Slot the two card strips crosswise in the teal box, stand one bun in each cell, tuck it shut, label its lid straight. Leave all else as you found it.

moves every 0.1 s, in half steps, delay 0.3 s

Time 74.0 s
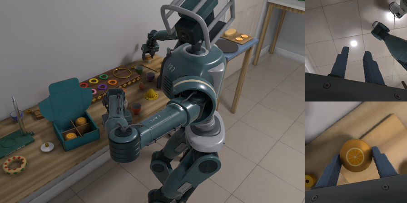C536 R498734694484592536591500541055e565658635 L470708463501600499592499539028e483642391

hold
hold
R500500500500500500497
R500500500500500500496
R500500500500500500509
R500500500500500500497
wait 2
R500500500500500500496
R500500500500500500509
R500500500500500500497
R500500500500500500496
R500500500500500500509
R500498500500500500497
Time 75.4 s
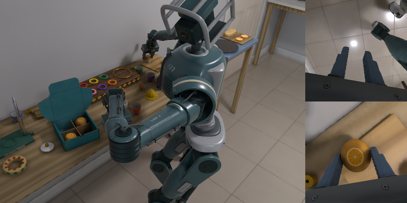C536 R498734694484592536591500541051e565658635 L470708463501600499592499539028e483642391

R500494500
R500482498500500500496
R498464498500500500509
R494450486500498500497
R483442469500496500496
R470442447500492500509e512506496
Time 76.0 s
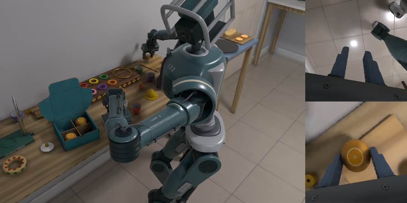C536 R498731694484592536591500541050e566658634 L470708463501600499592499539028e483642391

R457450423500490500497
R449460406500488500500
R447468396500486500509e490492504
R446470390500486500500e482494507
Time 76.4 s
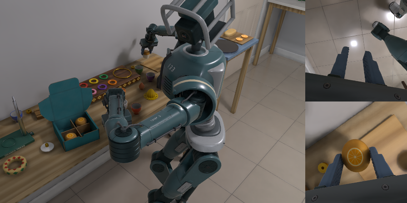C536 R493719686482592535589501545049e569658633 L470708463501600499592499539028e483642391

R448470386500486500500e472492509
R452474385498486500500e466494509
R452476385498484500500
R454476383500484500509
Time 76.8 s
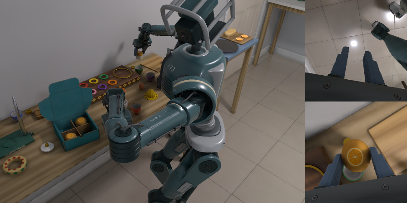C536 R481712663478592534584500554050e566656635 L470708463501600499592499539028e483642391

R458478381500486500500
R460478381500486500500
R462480381498486500500
R464480379498486500509
